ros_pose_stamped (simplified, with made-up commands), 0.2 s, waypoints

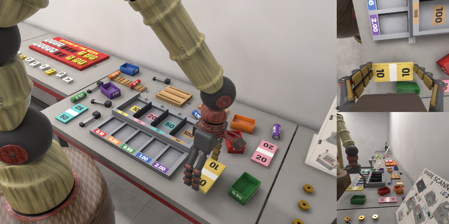R 454 -148 46, 1 0 -100, 93 37 1, 119. Base. Camera 93 -507 630, 43 68 -60, 86 -51 4
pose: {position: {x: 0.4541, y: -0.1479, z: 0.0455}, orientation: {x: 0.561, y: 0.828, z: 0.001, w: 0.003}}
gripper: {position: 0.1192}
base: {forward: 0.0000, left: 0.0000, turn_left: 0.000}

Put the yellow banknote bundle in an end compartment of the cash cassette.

pose: {position: {x: 0.4500, y: -0.1164, z: 0.0819}, orientation: {x: 0.557, y: 0.831, z: -0.003, w: -0.003}}
gripper: {position: 0.1130}
base: {forward: 0.0001, left: 0.0001, turn_left: 0.000}
